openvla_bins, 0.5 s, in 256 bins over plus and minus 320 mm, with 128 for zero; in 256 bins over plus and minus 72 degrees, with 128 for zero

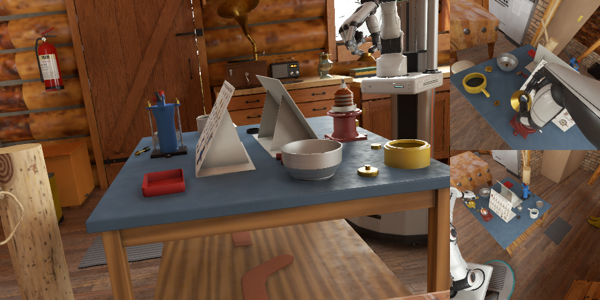R 492 -328 1377, 20 98 4, -92 20 -34, 12, tips 24 43 155, 25 89 157, 9 63 89, -14 61 79, -31 60 72. Base. Camera 1097, -11 -97 -23

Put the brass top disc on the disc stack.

128 128 128 128 128 128 0 128 128 128 128 128 128 128 128 128 128 128 128 128 128 128 110 109 132
